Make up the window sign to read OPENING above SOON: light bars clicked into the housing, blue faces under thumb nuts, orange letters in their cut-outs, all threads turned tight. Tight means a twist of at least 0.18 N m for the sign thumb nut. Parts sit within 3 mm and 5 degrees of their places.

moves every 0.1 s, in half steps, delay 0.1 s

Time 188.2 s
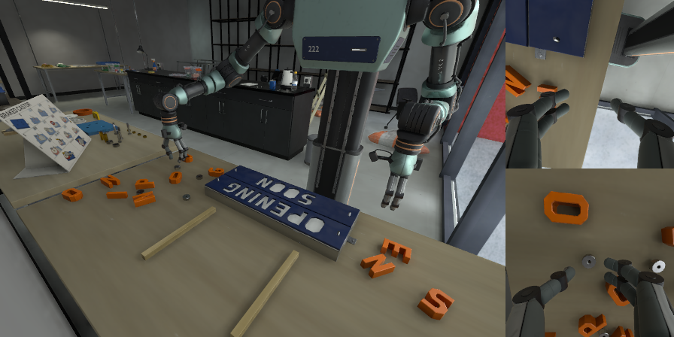C527 R423604474504600498588495453041t500470645i512529647m488529647e478522525 L604591387500600500548500588060t500539646i512462646m488462647e659536444

R503542499
R503536499
R503522499
R503508499
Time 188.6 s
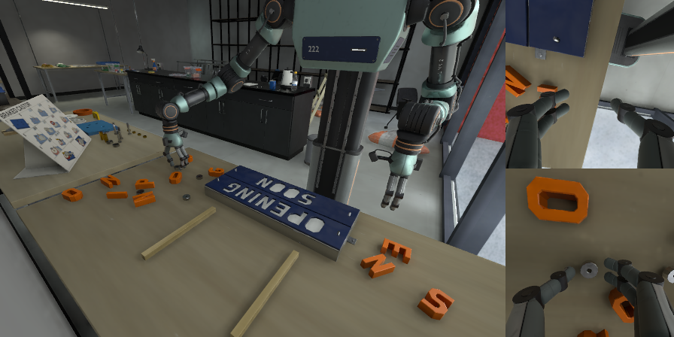C527 R423613474504600498588495453041t500470645i512529647m488529647e481527520 L604591387500600500548500588060t500539646i512462646m488462647e659536444

hold
R502498501
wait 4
R502496501
hold
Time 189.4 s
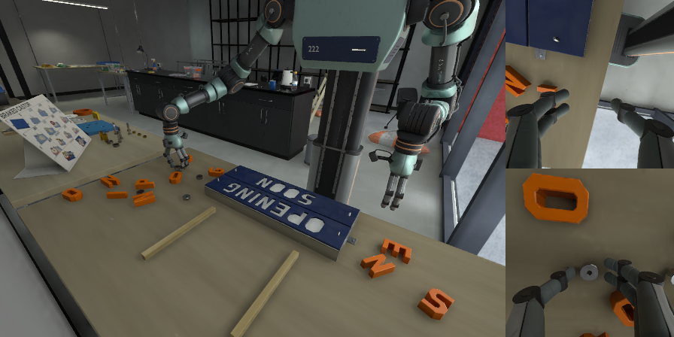C527 R423613474504600498588495453041t500470645i512529647m488529647e481528519 L604591387500600500548500588060t500539646i512462646m488462647e659536444

R502498501
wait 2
Rt500505500i500495500m500495500
hold
Rt500505500i500495500m500495500
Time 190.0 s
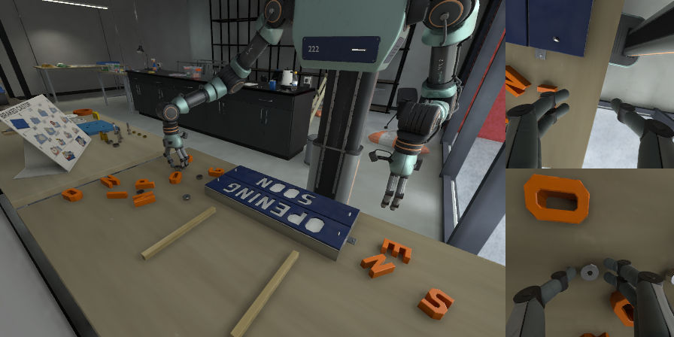C527 R423613474504600498588495453035t500473645i512525647m488526647e481528519 L604591387500600500548500588060t500539646i512462646m488462647e659536444

Rt500505500i500495500m500494500
Rt500505500i500495500m500495500
Rt500505500i500495500m500494500
Rt500505500i500495500m500494500
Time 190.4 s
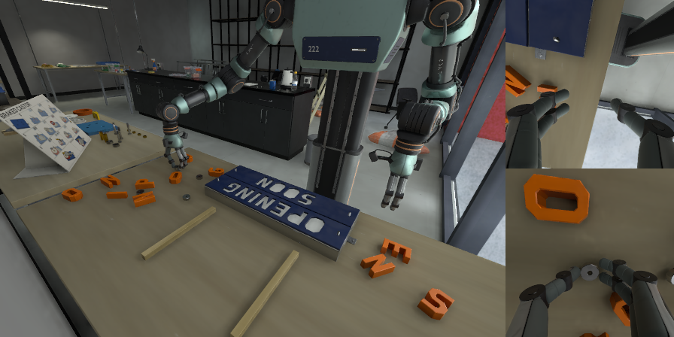C527 R423613474504600498588495453025t500478645i512521647m488520647e481528519 L604591387500600500548500588060t500539646i512462646m488462647e659536444

Rt500505500i500495500m500494500
Rt500500499i500495500m500499500
Rt500502499i500499499m500498499
Rt500507497i500496498m500494497
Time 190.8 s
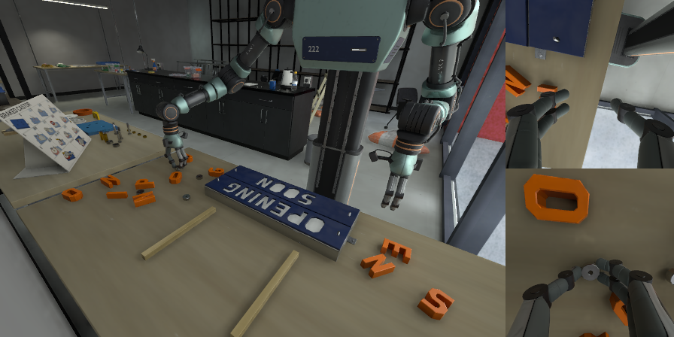C527 R423613474504600498588495453020t500480646i512517647m488518647e481528519 L604591387500600500548500588060t500539646i512462646m488462647e659536444

Rt500512496i500493497m500491497
Ri500494498
R503498499500498500500t500510497i500494498
Ri500493498
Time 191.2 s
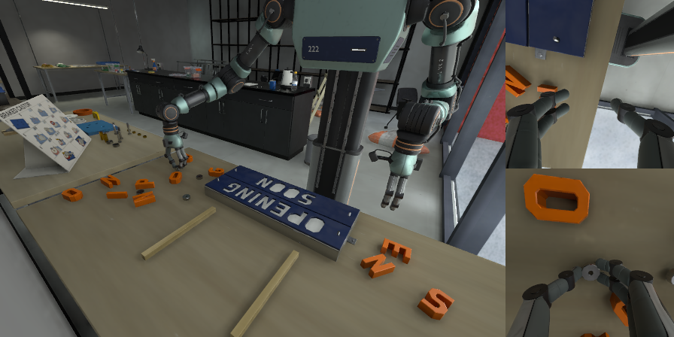C527 R423613474504600498588495454018t500482645i512516646m488517647e481528519 L604591387500600500548500588060t500539646i512462646m488462647e659536444

hold
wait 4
R502500501
hold
R503486499
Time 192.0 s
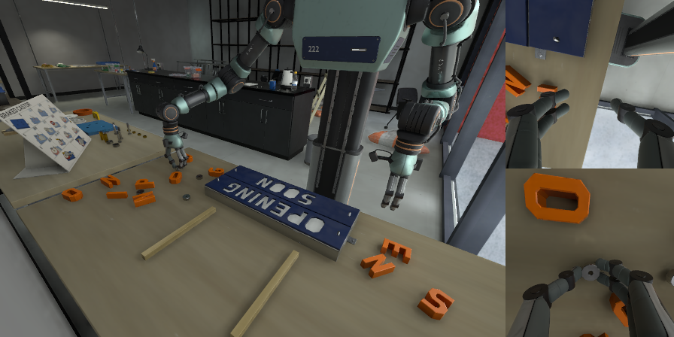C527 R423613474504600498589495454018t500481645i512516646m488517647e481528519 L604591387500600500548500588060t500539646i512462646m488462647e659536444

R503462499t500511496m500491497
R508430498500494500500
R522402493500482500500
R552408484501472498500i500492497
